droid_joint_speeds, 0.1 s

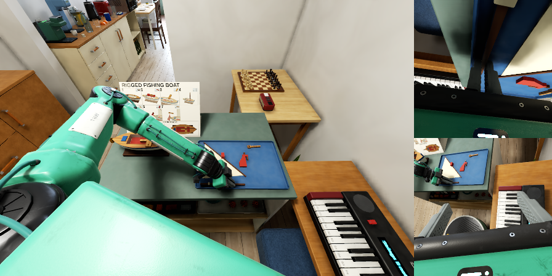R joints -13 62 59 127 -69 94 -3, 382 -439 436, 52 55 -66, 60 -78 -18, 110. L joints 78 39 -120 115 39 -28 -144, 468 55 22, 22 -55 -81, 93 38 0, 7. Torso joints 717. Base. Head 23 48. Camera 126 29 686, 61 26 -74, 39 -92 0

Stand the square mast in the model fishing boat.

[0.00, 0.00, 0.00, 0.00, 0.00, 0.00, 0.00, 0.00, 0.12, 0.02, -0.02, 0.08, 0.09, -0.03, -0.01, 1.00, 0.001, 0.000, 0.000, 0.00, 0.00, 0.00]
